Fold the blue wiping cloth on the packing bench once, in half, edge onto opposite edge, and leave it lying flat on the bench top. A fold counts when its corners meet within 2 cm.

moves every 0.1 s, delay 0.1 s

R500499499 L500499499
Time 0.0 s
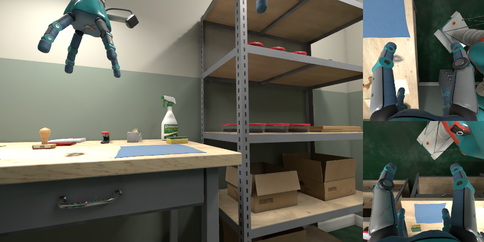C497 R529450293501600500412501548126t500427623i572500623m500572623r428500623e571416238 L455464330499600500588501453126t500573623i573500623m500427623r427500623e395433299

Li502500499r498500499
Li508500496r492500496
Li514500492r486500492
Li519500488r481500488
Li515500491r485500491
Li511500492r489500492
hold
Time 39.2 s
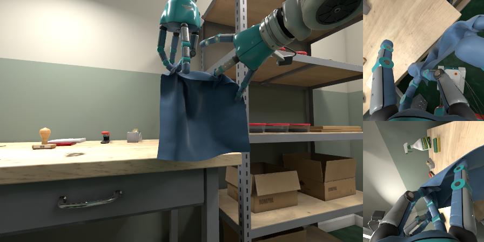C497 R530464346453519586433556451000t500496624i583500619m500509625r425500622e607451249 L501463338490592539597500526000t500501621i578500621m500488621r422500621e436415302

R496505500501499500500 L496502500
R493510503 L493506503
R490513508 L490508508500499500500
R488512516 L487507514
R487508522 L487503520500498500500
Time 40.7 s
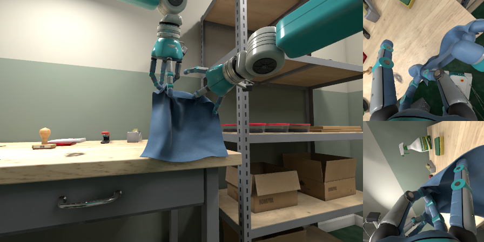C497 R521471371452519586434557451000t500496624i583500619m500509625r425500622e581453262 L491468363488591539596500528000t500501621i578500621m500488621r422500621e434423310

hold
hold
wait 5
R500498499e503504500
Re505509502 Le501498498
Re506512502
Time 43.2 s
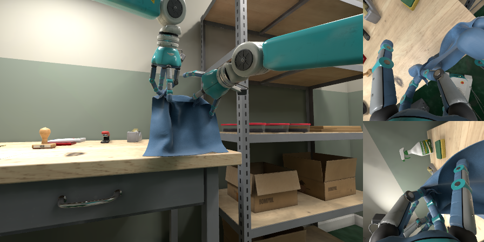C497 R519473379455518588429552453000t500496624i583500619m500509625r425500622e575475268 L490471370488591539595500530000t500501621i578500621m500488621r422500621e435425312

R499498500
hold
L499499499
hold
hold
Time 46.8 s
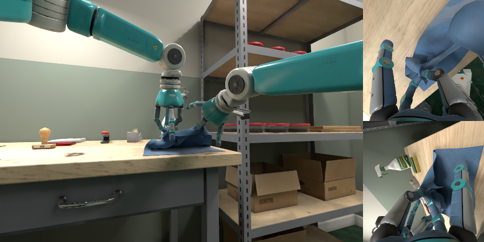C497 R525497378468547583430547447000t500496624i583500619m500509625r425500622e571479269 L495500373495596527598499519000t500501621i578500621m500488621r422500621e437437321

R511503489486503496500 L512504488493501499500
R513507487486504497500 L514505486493499499500
R513511486487506498500 L513505485493498498500
R510510489491505499500 L511503486494498499500
R506507493496503499500 L506502491496498499500
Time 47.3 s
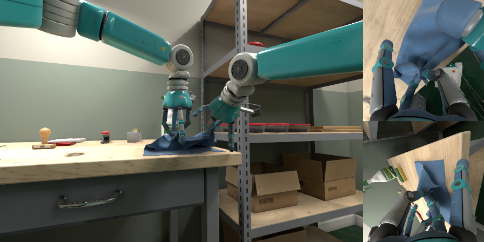C497 R531502372477566572427537443000t500496624i583500619m500509625r425500622e573476268 L501503366497599514598500520000t500501621i578500621m500488621r422500621e441439323

R502504496498502500500 L503500495
hold
R499498499500500500500
hold
R500498500
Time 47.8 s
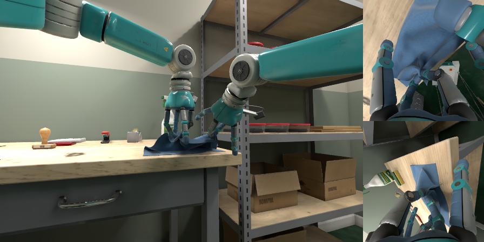C497 R532503371478567571426536443000t500496624i583500619m500509625r425500622e574476268 L502503365498599513598500521000t500501621i578500621m500488621r422500621e442439323

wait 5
Ri505500496
hold
hold
Ri506500496
hold
hold
Ri505500496
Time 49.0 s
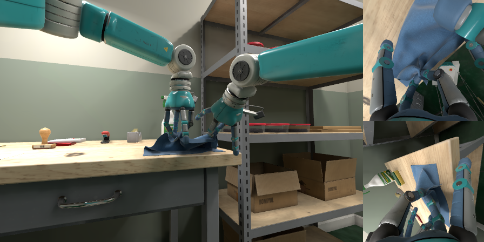C497 R532503371478567571426536443000t500496624i586500617m500509625r425500622e574476268 L502503365498599513598500521000t500501621i578500621m500488621r422500621e442439323

Ri505500496
Ri505500496
Ri505500496
Ri505500496
Ri505500496
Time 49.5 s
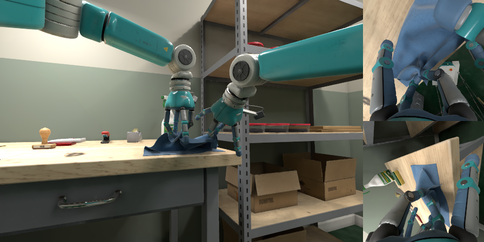C497 R532503371478567571426536443000t500496624i594500611m500509625r425500622e574476268 L502503365498599513598500521000t500501621i578500621m500488621r422500621e442439323

Ri505500495 L499498500
R498495499501500500500i505500495 L498494502502500501500
R495491501503500501500 L495488505504500501500
R491484504506500502500i505500495 L491479510507501502500e497489493
R487479507510500503500 L487473516509502502500
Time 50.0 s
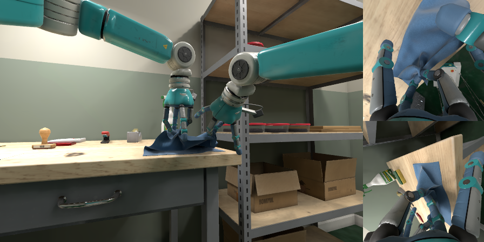C497 R530500373477564574425538445000t500496624i597500607m500509625r425500622e573476268 L500499368496598519598500521000t500501621i578500621m500488621r422500621e441436321

R485478509513500505500 L485472519510503502500
R485481510514499506500 L484476521509503502500
R486484509514499507500 L485481521507504501500
R487487509515499507500 L486485520506504501500
R487493508515499507500 L487491521504504501500
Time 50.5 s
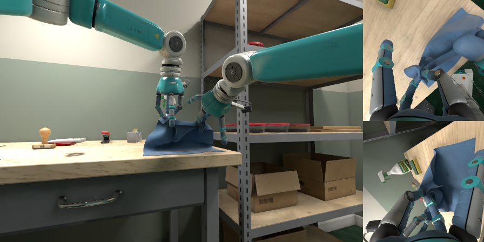C497 R523491378472543586422542453000t500496625i600500605m500509625r425500622e572477269 L493488378495595532599500515000t500501621i578500621m500488621r422500621e438434319

R488499508514498507500 L489499523502504500500
R489503507514498507500 L490509524500504500500
R490505506513498506500 L491516522499503500500
R493504503508498504500 L496516514498501500500
R497502500504499502500 L499512507498500500500
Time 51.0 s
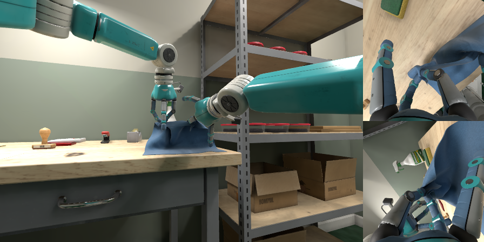C497 R517492382464517592419543460000t500496625i600500605m500509625r425500622e569487269 L488493391497595532600500509000t500501621i578500621m500488621r422500621e438440323

R500500499 L500506501
L500501499
L500498499500500499500
hold
hold
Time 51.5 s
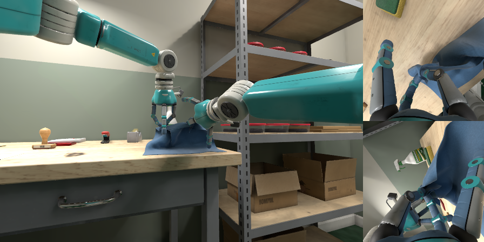C497 R517492382464515592419543461000t500496625i600500605m500509625r425500622e568488269 L488495391497595531600500509000t500501621i578500621m500488621r422500621e438441324

R499498499500500499500 L499501501498502500500
R499498499500500498500 L500503503495503499500
R499499499501500497500 L501506505492505499500
R499501499503499495500 L502509506491506500500
R498501498504498494500 L502511505490507500500
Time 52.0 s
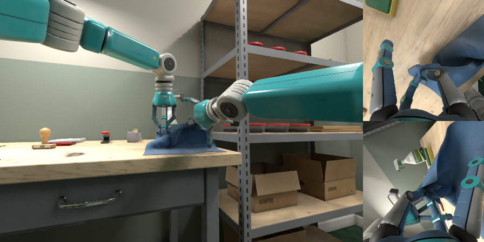C497 R516493382464515592421548461000t500496625i600500605m500509625r425500622e568488269 L489498393500598521600500502000t500501621i578500621m500488621r422500621e443446327

R498501498504498494500 L502511504490507500500
R498501498503499495500 L501507502492505500500
R499500499502499496500 L501504500495503500500
R499499499
hold
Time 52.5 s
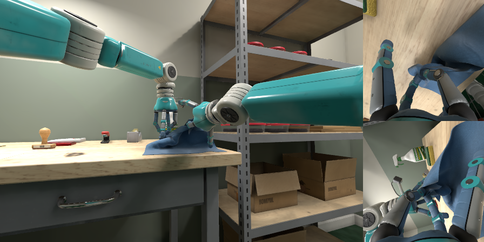C497 R516494382463514592426555462000t500496625i600500605m500509625r425500622e569489268 L490502394501600508600499495000t500501621i578500621m500488621r422500621e450453329

hold
hold
hold
L499498500
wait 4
R500499499500500499500 L499500496499499501500
R502500499501500497500 L499501492499497501500
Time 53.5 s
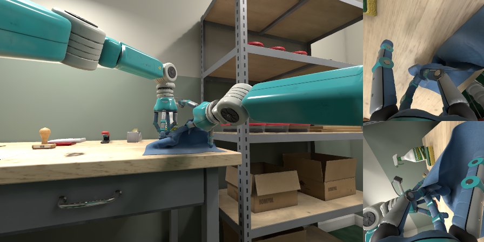C497 R516494382463514592426556462000t500496625i600500605m500509625r425500622e569488269 L489502394501600508600499495000t500501621i578500621m500488621r422500621e450453329

R504501500502499495500 L499501487499494500500
R505501500502499494500 L499501483498492500500
R505500500502499494500 L500501481498492500500
R503500500501499495500 L501500482498492500500
R502499500 L501499486499494500500
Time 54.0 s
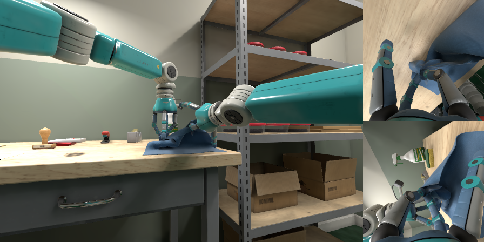C497 R518495382463515592432562462000t500496625i600500605m500509625r425500622e570487269 L489504388499600506600500505000t500501621i578500621m500488621r422500621e445450328

R501499500500500498500 L500499490499496500500e497493497
L500498494
hold
hold
R500498499
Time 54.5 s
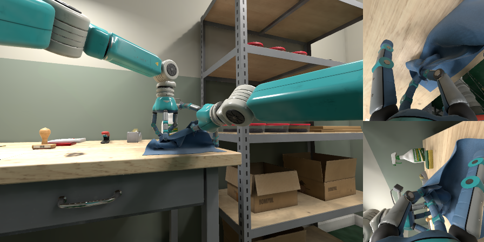C497 R519495383463516592434565462000t500496625i600500605m500509625r425500622e570486269 L490504383499600505599501512000t500501621i578500621m500488621r422500621e443447327

hold
L500498499500499500500
R500499498499500500500 L500498497501499500500
R501499497496500499500 L501497495502498499500
R503499495491501497500 L503496489502497499500
R505500493487502496500 L505495483502495500500
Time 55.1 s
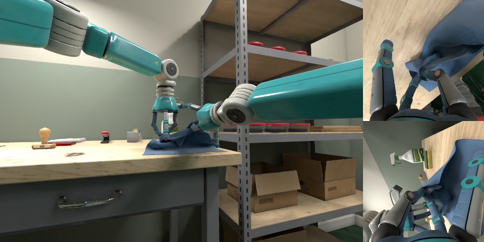C497 R519496382463519591434564460000t500496625i600500605m500509625r425500622e571484269 L490503383499600506599500514000t500501621i578500621m500488621r422500621e441446326

R507501492484503496500 L506496480502494501500
R508502491484503497500 L507496480501494500500
R507503491484503497500e497483498 L508498479500494500500
R506503490484504498500e495487499 L509498479500493500500
R506503489484505499500 L510498477500493500500
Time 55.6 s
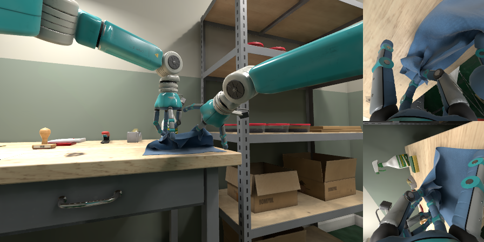C497 R524498378471547583435554447000t500496624i600500605m500509625r425500622e570470268 L494502372498600508597500525000t500501621i578500621m500488621r422500621e439440323

R507506488484505500500 L511499475499492500500
R508508487485505501500 L512503474497492499500
R508508486488506502500 L513506474496493498500
R506506489492505502500 L510506480496495498500
R504503493496503501500 L506504487496497499500
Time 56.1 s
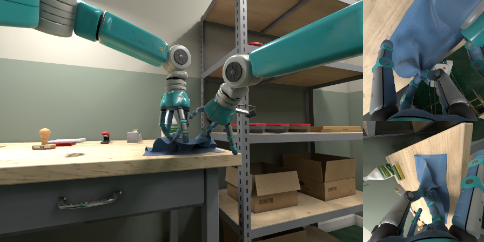C497 R528503371477566571429538442000t500496624i600500605m500509625r425500622e571469268 L500505359499600505593500538000t500501621i578500621m500488621r422500621e440438322

R501501496
L500500498
hold
hold
R500499501 L499499500498498498500
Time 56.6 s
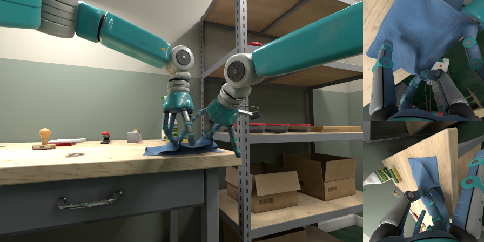C497 R529504370478568570427537442000t500496624i600500605m500509625r425500622e573469268 L502506357499600502592500539000t500501621i578500621m500488621r422500621e440439322

R499500501 L498501500496496497500
R497501501501501501500 L497502501493493496500
R496502502502502502500 L496503502491491496500
R495505502502503504500 L494504504491490495500
R493507502502503505500 L492504506492489495500
